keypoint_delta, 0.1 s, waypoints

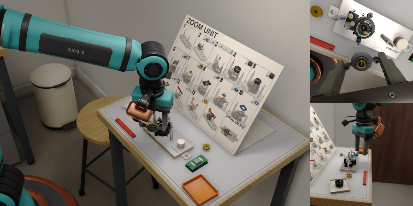R -11 730 823, 0 100 1, 96 0 -28, 60. Camera 814, 0 62 79, 100 1 0

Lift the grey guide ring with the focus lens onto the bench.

R491555486532499534465500467
